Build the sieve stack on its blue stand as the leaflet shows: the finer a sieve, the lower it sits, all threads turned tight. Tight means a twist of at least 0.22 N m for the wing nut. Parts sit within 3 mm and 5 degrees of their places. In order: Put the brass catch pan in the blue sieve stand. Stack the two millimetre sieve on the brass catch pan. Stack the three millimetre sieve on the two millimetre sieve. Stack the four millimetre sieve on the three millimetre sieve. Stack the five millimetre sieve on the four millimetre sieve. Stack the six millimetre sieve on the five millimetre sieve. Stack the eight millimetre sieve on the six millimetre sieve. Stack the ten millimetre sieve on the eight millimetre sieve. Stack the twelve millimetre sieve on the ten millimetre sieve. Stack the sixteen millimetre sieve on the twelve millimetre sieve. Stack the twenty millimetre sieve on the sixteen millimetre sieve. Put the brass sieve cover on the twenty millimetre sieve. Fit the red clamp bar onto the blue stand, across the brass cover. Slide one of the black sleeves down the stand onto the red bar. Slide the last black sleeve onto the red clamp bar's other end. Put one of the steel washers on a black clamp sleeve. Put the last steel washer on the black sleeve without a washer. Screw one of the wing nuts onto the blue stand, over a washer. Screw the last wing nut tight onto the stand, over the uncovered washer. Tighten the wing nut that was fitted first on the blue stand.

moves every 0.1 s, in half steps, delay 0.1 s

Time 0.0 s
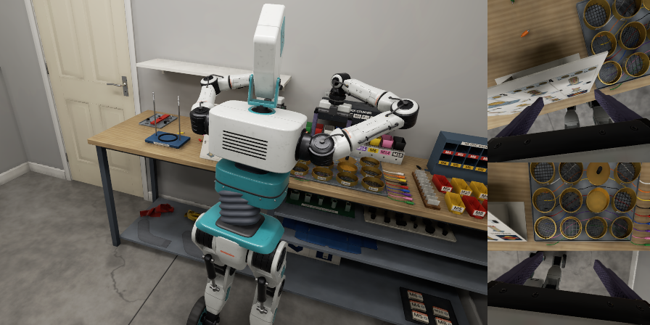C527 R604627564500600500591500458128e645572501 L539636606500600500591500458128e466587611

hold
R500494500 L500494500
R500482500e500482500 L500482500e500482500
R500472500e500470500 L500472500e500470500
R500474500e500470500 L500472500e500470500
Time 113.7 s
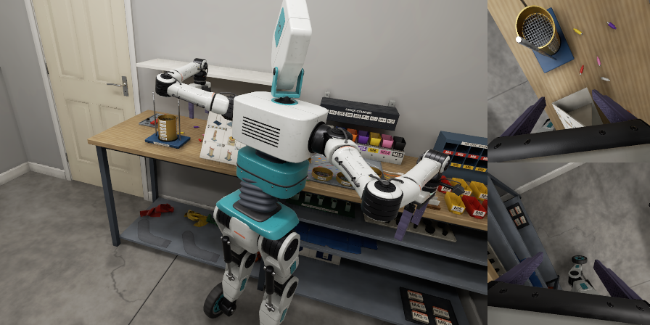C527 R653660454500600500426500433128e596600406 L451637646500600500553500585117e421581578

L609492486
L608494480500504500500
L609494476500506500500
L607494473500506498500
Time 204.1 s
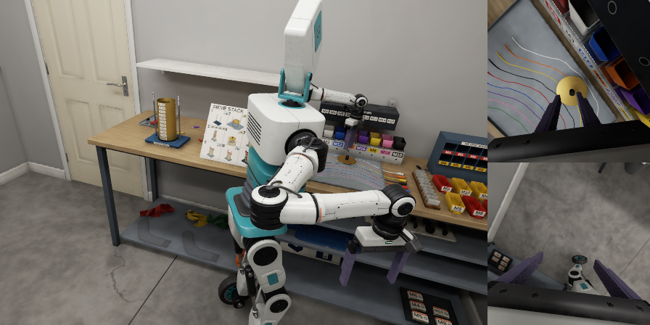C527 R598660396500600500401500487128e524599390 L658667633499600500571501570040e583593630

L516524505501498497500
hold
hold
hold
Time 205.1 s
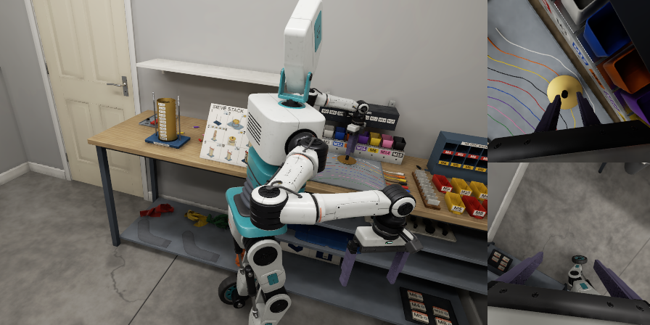C527 R598660396500600500401500487128e524599390 L661673634500600500570500572040e587597627

hold
L491514495
L484528490500502500500
L485538492
L496538496
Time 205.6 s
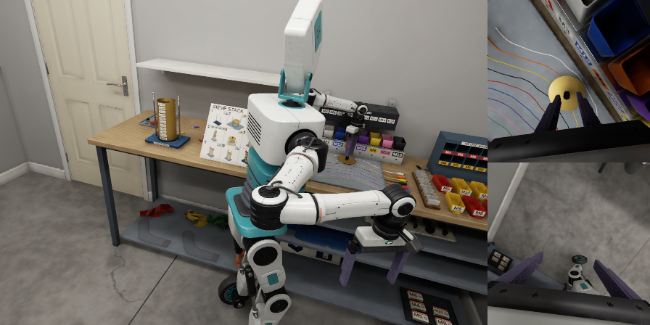C527 R598660396500600500401500487128e524599390 L660676633500600500570500571040e586598628

L499524498
L502508499
hold
L500500500500500500467
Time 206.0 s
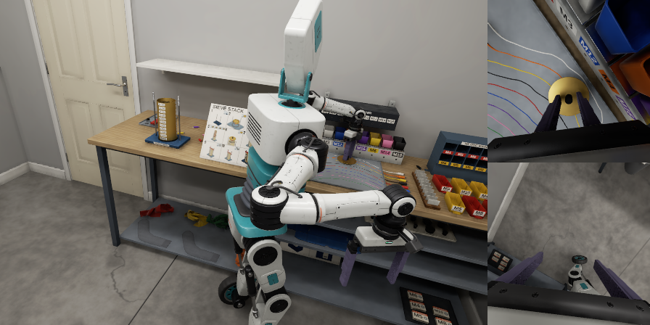C527 R598660396500600500401500487128e524599390 L659681633500600500570500571040e585600629

hold
hold
hold
hold
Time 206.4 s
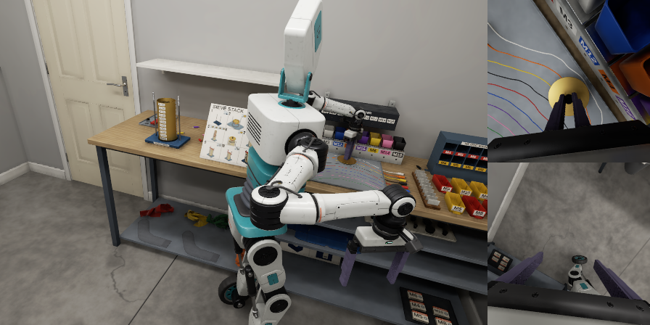C527 R598660396500600500401500487128e524599390 L659681633500600500570500571017e585600628

hold
L500496500
L500478500
L500454500
L497432499
L489418501
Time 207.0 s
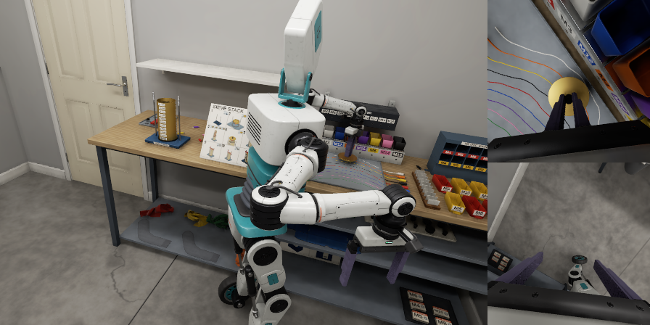C527 R598660396500600500401500487128e524599390 L659674633500600500570500571017e585598629

L468414498
L445414498498502501500
L435416499
L432416498
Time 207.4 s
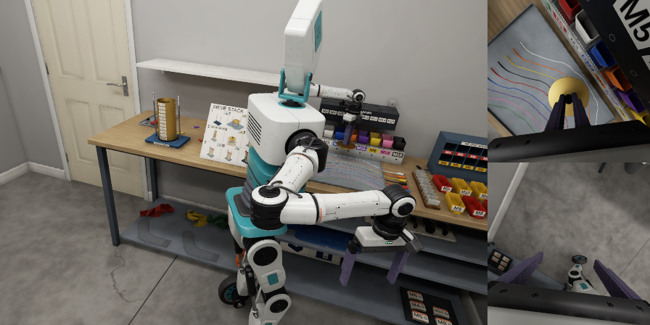C527 R598660396500600500401500487128e524599390 L651656633501600500571499571017e577589635

L431416496501502502500
L429416497
L428420498
L424424500498502501500
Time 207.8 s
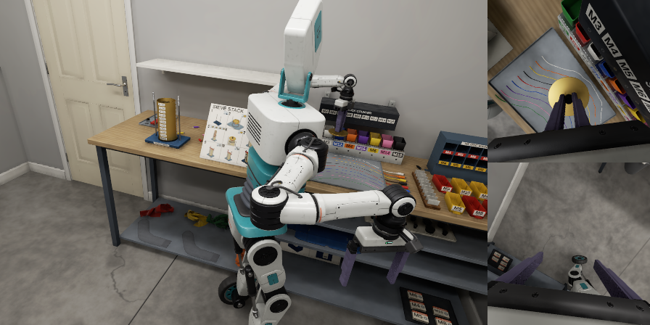C527 R598660396500600500401500487128e524599390 L634636632501600501571499570017e560581644

L416432501
L409444505499502503500e427488520
L402466509499506503500
L396488511499508503500
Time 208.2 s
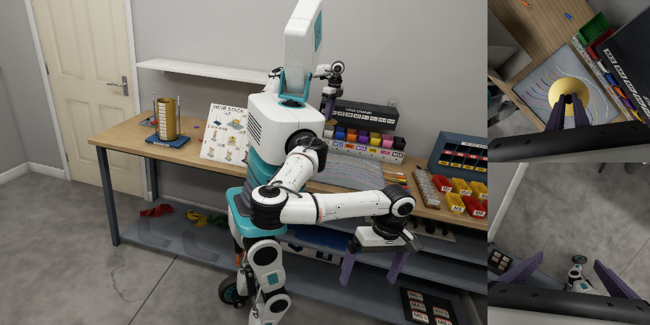C527 R598660396500600500401500487128e524599390 L614624633501600501573499568017e544580649

L398514515499508503500
L401534520499508503500
L403544521498510501500
L402544519498510501500
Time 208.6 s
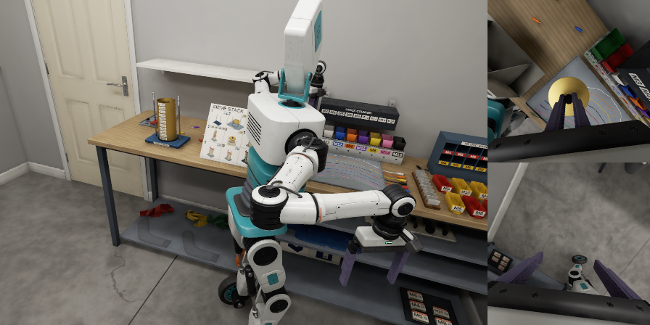C527 R598660396500600500401500487128e524599390 L595628636501600501577499564017e529587652

L401532520499512503500
L401518520499514503500
L416504515501514502500
L434494510501512502500
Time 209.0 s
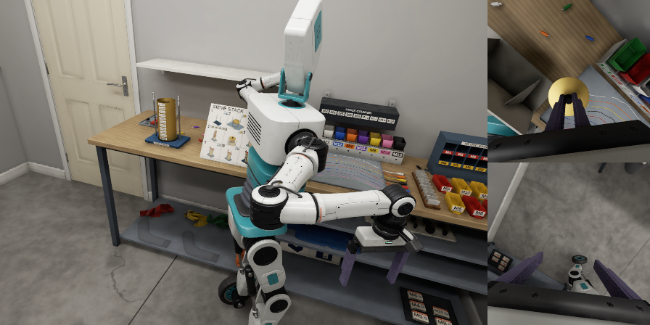C527 R598660396500600500401500487128e524599390 L574635641501600500583499556017e508598649

Re499500498 L443490510499512503500e445492478
Re499500498 L435482512498514501500e432474471
Re502500499 L422464518500518500500e421464459
L415448526500518500500e425456452
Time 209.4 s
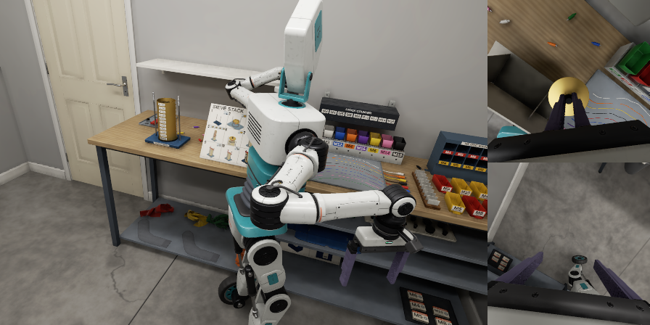C527 R598660396500600500401500487128e524599390 L557630644500600500589500545017e490596641

L420438533500514500500e432442449
L430432539501510502500e449432451
L441426543e465428457
L453432541e480434465
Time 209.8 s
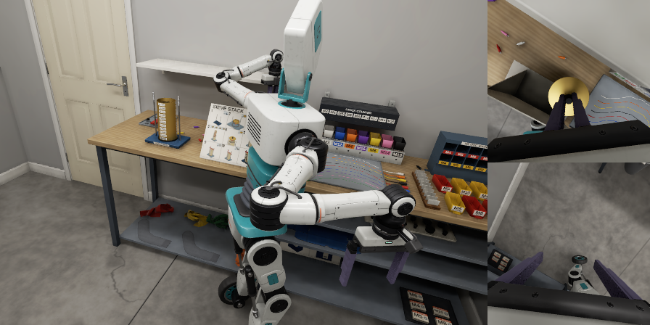C527 R598660396500600500401500487128e524599390 L542615652500600500592500538017e478582631

L468446534e491446473
L480464523e499464485
L492482511e498484492
hold
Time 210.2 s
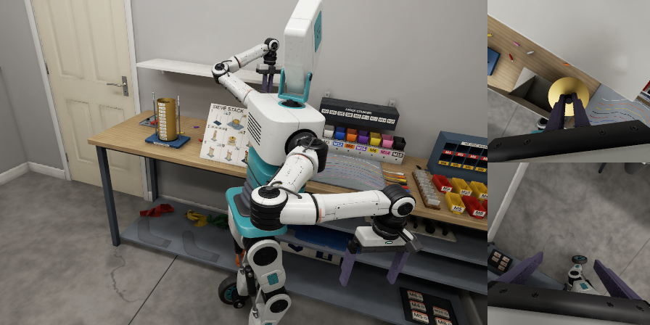C527 R598660396500600500401500487128e524599390 L537607657500600500592500538017e477574627

hold
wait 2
L499502498
hold
hold
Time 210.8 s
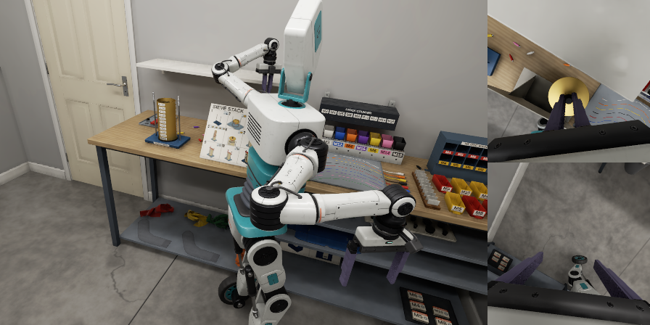C527 R598660396500600500401500487128e524599390 L537607657500600500592500539017e477574627

L500500500
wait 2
B500500503
B500500512
B500500525
R501500502 L498500501 B500500538
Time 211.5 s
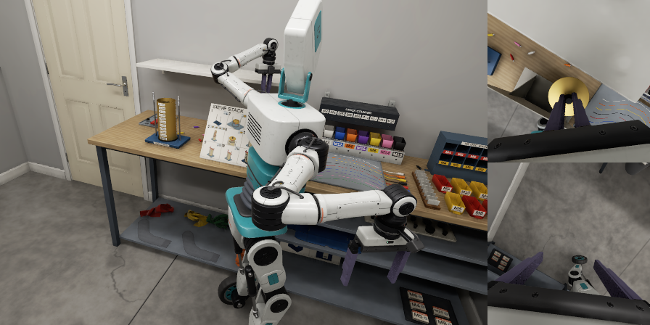C527 R600660396500600500401500486128e525599390 L535608657500600500592500540017e475574626

B500500550
R503500501 L497498499 B500500560
L497498499 B500500567
B500500572
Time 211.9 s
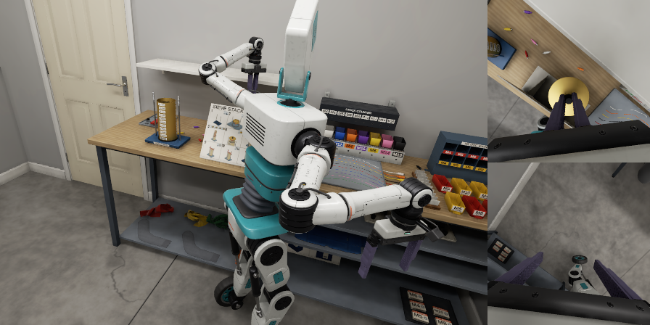C527 R619660410500600500405500469128e550599390 L510607655500600500584500555017e454574612

B500500574
B500500573
B500500570
B500500564
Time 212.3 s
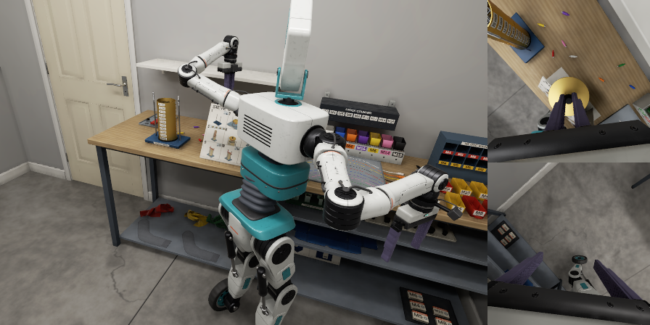C527 R637660429500600500413500451128e571599395 L482608648500600500571500570017e438574597

B500500555
B500500544
B500500532
R500500498 L502500500 B500500518
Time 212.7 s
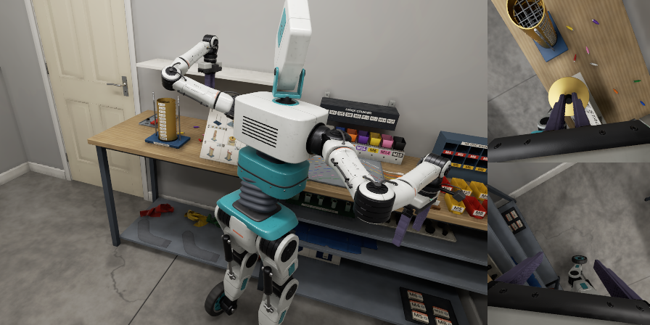C527 R651660449500600500423500436128e593599405 L459607636500600500557500582017e424574577

R498500498
R498500498 L502498502
L502498502
hold
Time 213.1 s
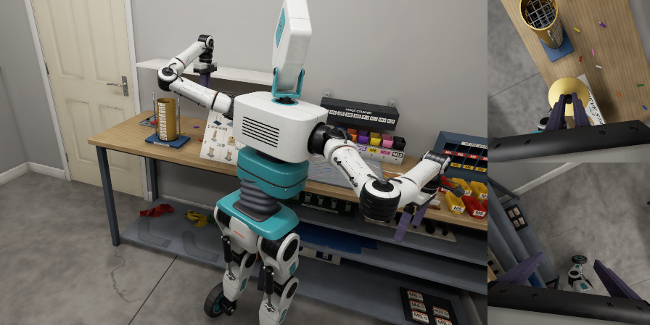C527 R652660451500600500424500434128e593599405 L456607635500600500556500583017e423574577

hold
L481502494e499492478
L457506487e498484453
L430508479500502500500e501474432
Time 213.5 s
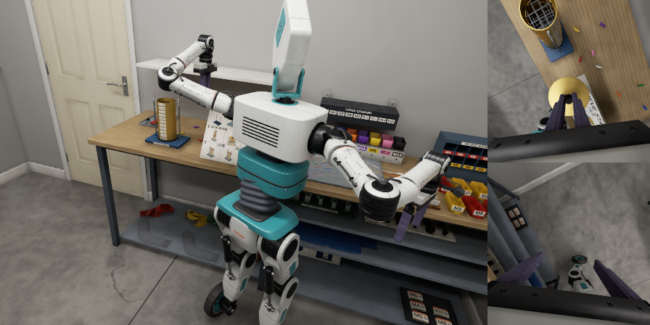C527 R652660451500600500424500435128e593599405 L455608635500600500556500583017e423573575

L410510477e498488433
L398510477500504500500e496506449
L395510483500506500500e494518465
L392510491500508502500
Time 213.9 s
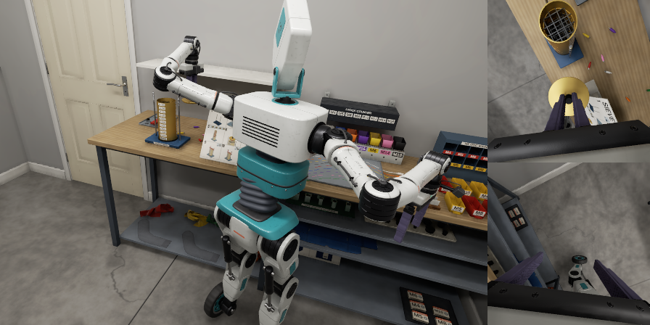C527 R652660451500600500424500434128e593599405 L437610630501600500557500582017e423571562

L391510498500510502500
L391510504500512502500e504488500
L392510511502514502500e504484513
L398510524501514504500e504490535
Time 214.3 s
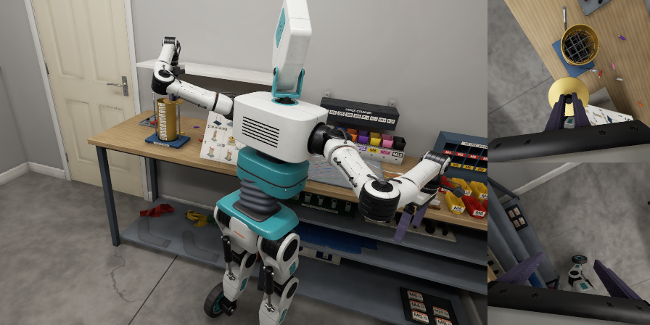C527 R652660451500600500424500435128e593599405 L414613629501600500563499577017e422573560

L412510541500514502500
L447508568e514482582
L483506589e523480588
L509502590501502504500e522490585
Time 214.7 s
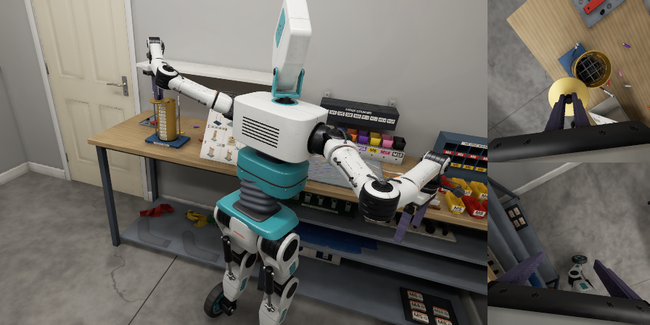C527 R652660451500600500424500434128e593599405 L395615640501600499570499572017e425569578

L522502581
L520504563
L516508546
L510516530
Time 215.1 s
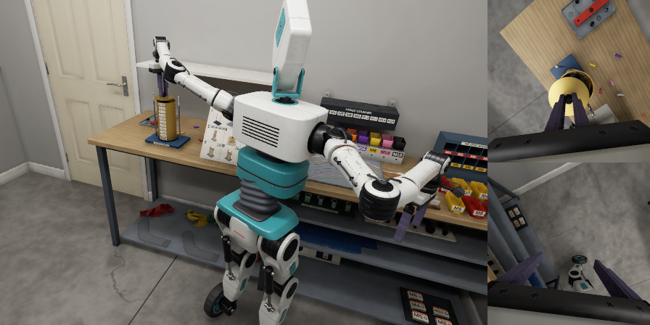C527 R652660451500600500424500434128e593599405 L398615654500600500570500571017e429569589

L504524517
L501524506
L502520500
L502512498
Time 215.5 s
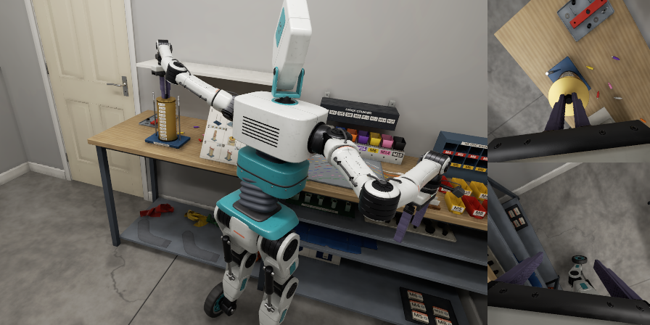C527 R652660451500600500424500434128e593599405 L399620659500600500570500571017e429571592

hold
L500502500
hold
L500502502500500500523
hold
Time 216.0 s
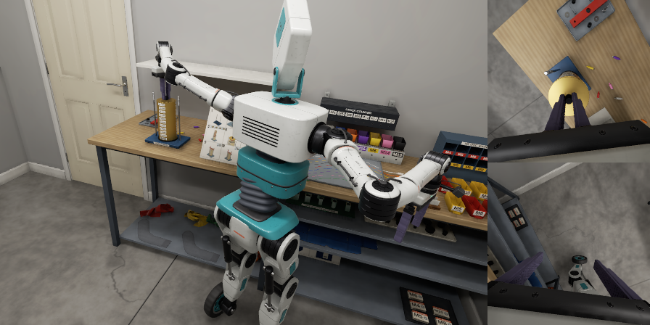C527 R652660451500600500424500434128e593599405 L399621658500600500570500571017e429572591

hold
L500502500
L500498498
L500480498
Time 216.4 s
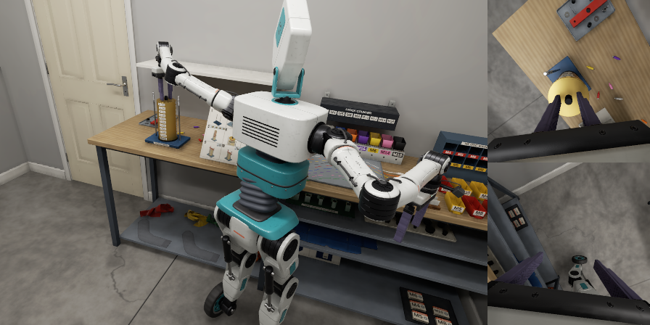C527 R652660451500600500424500434128e593599405 L399621659500600500570500571040e429572591

L499466496
L491466475
L484476448
L477484425
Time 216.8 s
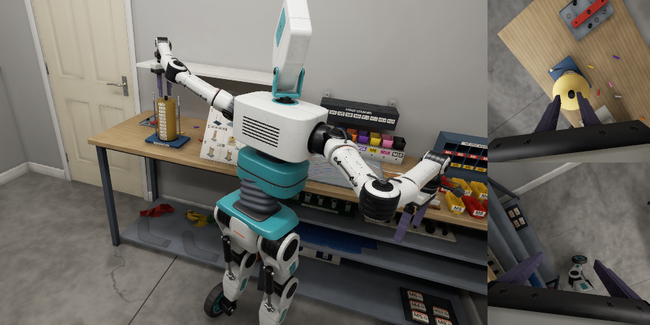C527 R652660451500600500424500434128e593599405 L398615653500600500570500571040e428569587

L481492413500500500504
L501494411
L525492414
L555488430
